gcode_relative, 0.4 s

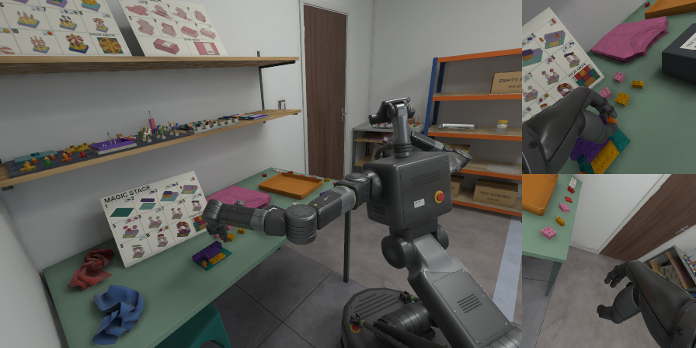R 449 -300 134, 0 0 -100, 100 0 0, 44, tips 15 17 125, 24 76 125, 6 76 125, -10 40 66, -21 39 60. L 267 719 61, 5 -16 -99, -100 -9 -4, 7, tips 15 -34 124, 24 -54 125, 6 -58 125, -10 -43 56, -22 -42 51. Base. Camera -637 842 648, 89 -30 -34, -35 -93 -9

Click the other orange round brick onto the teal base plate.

T1 G91 G1 X0.0 Y0.0 Z0.0 A0.0 B0.0 C0.0 S43.9
T2 G91 G1 X-14.3 Y3.3 Z-18.2 A0.2 B0.4 C-6.0 S0.0
